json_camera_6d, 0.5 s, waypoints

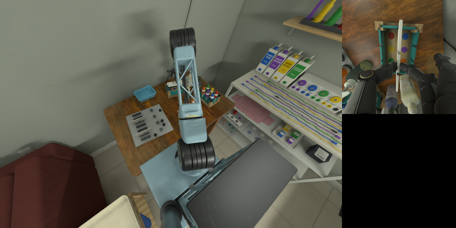R 58 -350 1203, -1 53 85, -24 -82 51, 0, tips 0 -14 173, 30 96 176, 0 8 175, -30 95 176. Camera 948, 0 -57 -82
{"arm": {"position": [0.058, -0.350, 1.203], "rotation": [-0.970, 0.202, -0.133, -0.242, -0.823, 0.514], "gripper": 0.000, "thumb": [0.000, -0.014, 0.173], "index": [0.030, 0.096, 0.176], "middle": [0.000, 0.008, 0.175], "ring": [-0.030, 0.095, 0.176]}}

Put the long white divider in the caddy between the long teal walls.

{"arm": {"position": [0.056, -0.337, 1.221], "rotation": [-0.970, 0.203, -0.133, -0.242, -0.823, 0.514], "gripper": 0.000, "thumb": [0.000, 0.016, 0.156], "index": [0.030, 0.096, 0.176], "middle": [0.000, -0.035, 0.144], "ring": [-0.030, 0.095, 0.176]}}
